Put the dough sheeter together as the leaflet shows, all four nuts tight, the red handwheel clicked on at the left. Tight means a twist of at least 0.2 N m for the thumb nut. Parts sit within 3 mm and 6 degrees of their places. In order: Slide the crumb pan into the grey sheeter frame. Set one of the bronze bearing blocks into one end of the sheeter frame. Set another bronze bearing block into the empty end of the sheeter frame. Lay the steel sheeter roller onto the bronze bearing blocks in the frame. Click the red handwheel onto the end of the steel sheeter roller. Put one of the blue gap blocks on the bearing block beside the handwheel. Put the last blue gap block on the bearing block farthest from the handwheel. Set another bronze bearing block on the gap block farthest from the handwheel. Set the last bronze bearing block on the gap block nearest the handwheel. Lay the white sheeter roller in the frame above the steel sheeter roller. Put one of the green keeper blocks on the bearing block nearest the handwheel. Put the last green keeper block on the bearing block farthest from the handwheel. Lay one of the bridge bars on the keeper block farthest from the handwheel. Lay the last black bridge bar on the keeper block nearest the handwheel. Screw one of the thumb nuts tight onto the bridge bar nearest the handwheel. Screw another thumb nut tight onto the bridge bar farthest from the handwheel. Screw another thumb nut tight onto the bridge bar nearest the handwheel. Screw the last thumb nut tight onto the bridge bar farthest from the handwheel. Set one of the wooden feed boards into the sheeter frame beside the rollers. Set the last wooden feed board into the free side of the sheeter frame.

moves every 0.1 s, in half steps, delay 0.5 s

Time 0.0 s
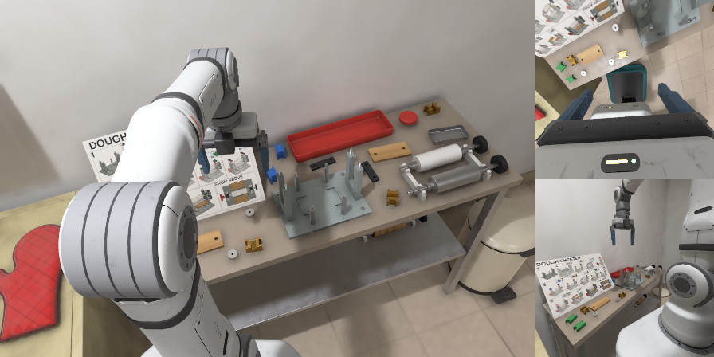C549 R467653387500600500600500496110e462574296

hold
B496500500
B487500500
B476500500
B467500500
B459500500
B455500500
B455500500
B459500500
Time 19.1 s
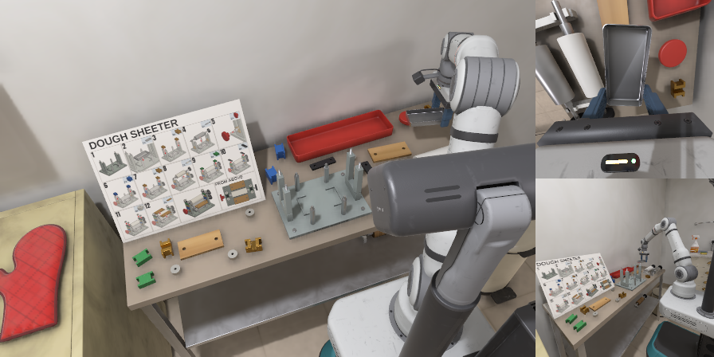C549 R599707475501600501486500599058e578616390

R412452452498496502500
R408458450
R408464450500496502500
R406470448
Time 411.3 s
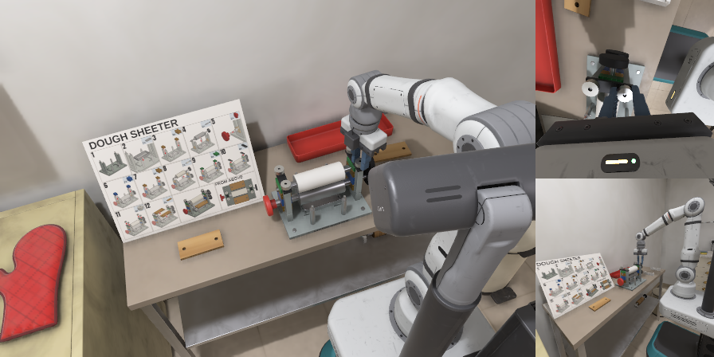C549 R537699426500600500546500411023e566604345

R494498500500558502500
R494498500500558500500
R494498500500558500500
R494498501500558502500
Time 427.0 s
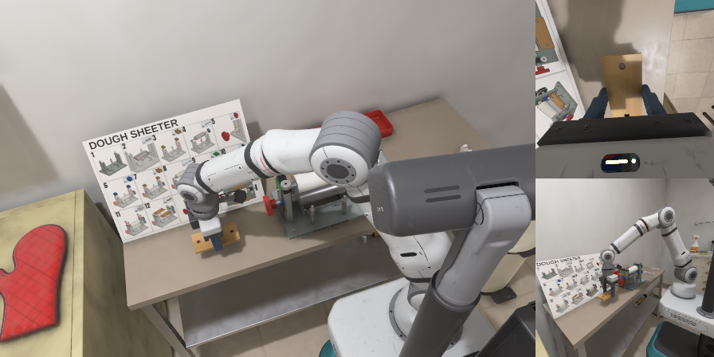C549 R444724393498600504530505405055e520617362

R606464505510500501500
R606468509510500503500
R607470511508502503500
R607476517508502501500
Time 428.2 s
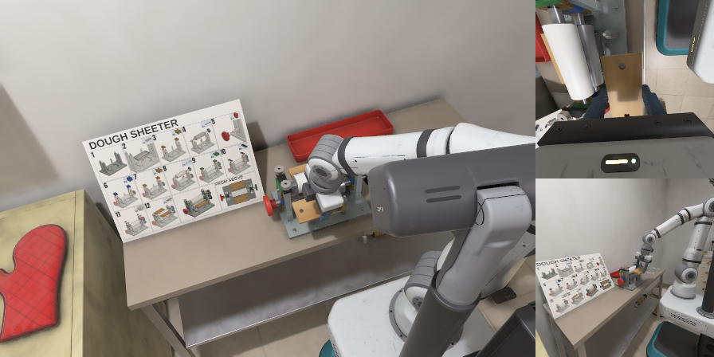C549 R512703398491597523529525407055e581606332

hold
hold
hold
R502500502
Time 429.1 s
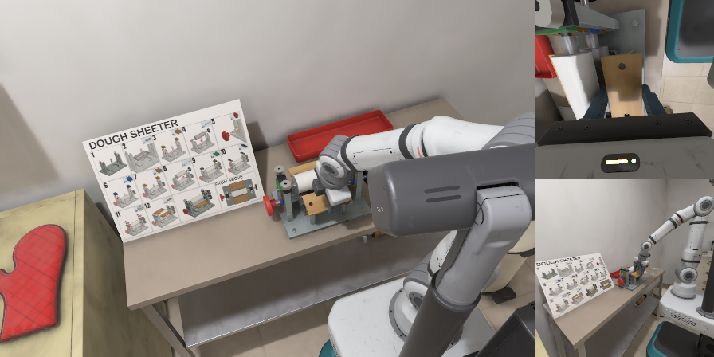C549 R515714410492596526529527408055e572604338

R498510502
R498510502
R498510502
R500510502
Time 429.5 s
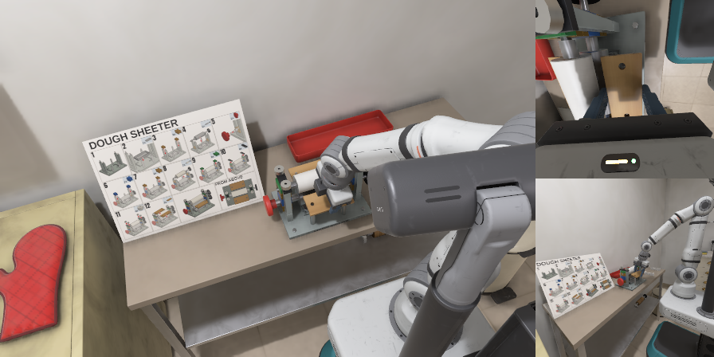C549 R516715410492596526529527408055e571604339

R500500500500500500500
hold
hold
hold
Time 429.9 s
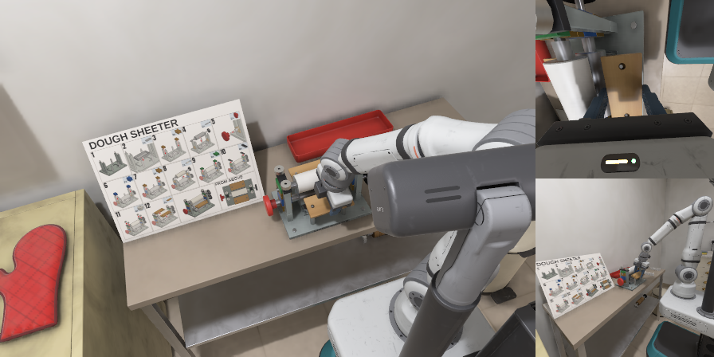C549 R516717410492596526528527408055e570604340

hold
hold
R500500502500500500510
R500500502500500500505
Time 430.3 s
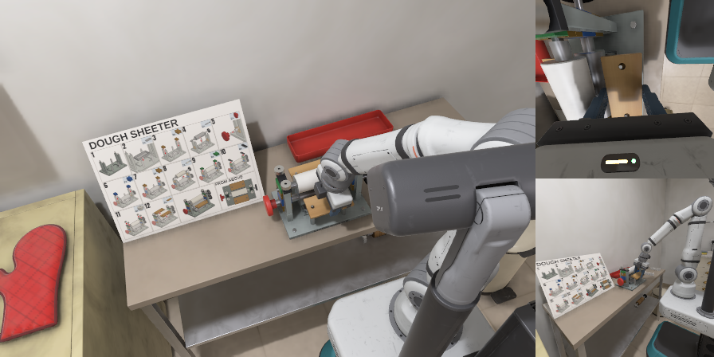C549 R516718410492596526528527408055e570604340

hold
hold
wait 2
R500494498
R503474492
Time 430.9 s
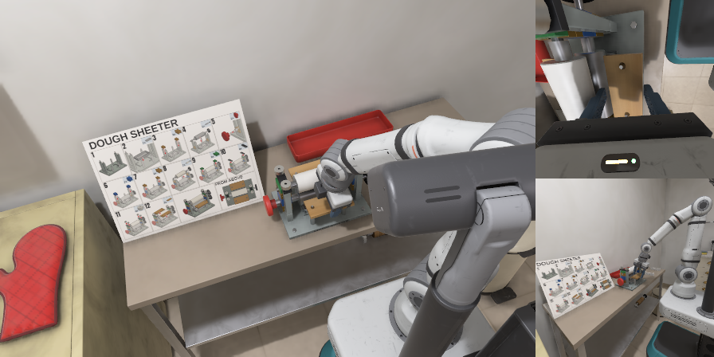C549 R516718410492596525528527408064e570604340

R503450486
R506424480494500498500
R506408478488500495540
R505400484480500494540
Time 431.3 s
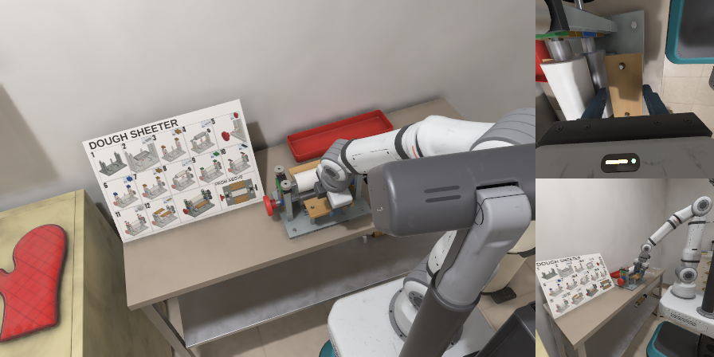C549 R516717410492596526528527408060e570604340

R503398492476500494540
R500400500475500492540
R500404504477500492536
R500424504482500495500
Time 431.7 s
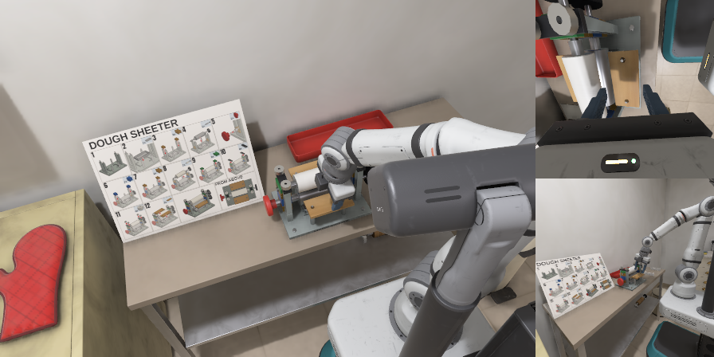C549 R517705407493597523529524407060e576605333

R500446502490500497500
R500472500496500498500
hold
hold
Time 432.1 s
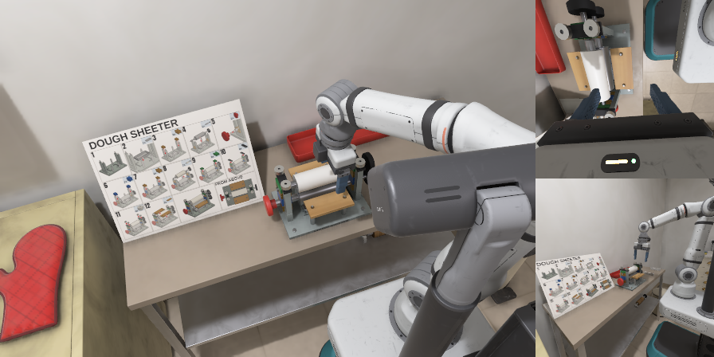C549 R518683406498600507530507405087e577605331

hold
hold
hold
hold
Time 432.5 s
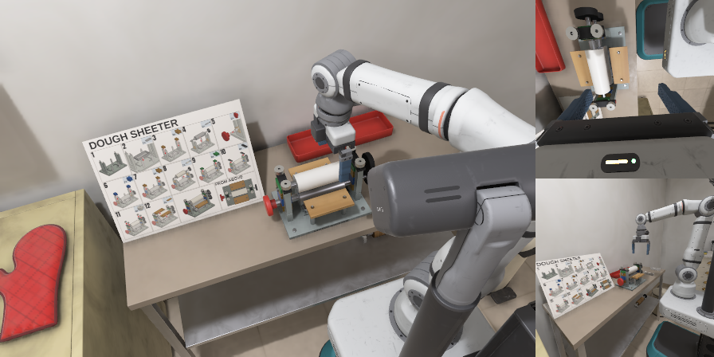C549 R518673406500600501530501405110e575605333

hold
hold
hold
hold
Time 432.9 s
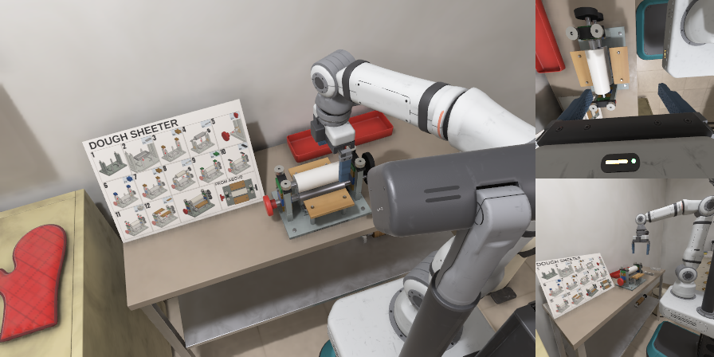C549 R518673406500600501530501405110e575605333

hold
hold
hold
hold
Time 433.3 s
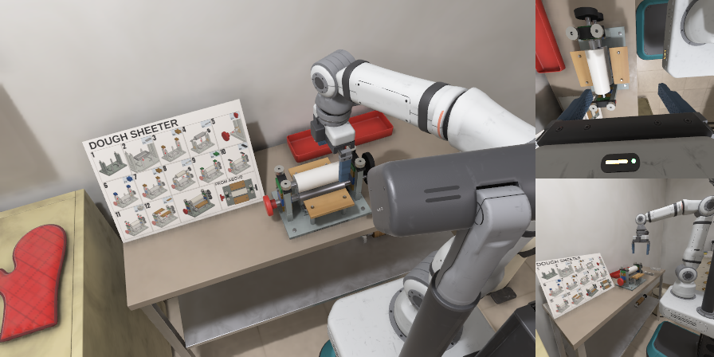C549 R518673406500600501530501405110e575605333

done
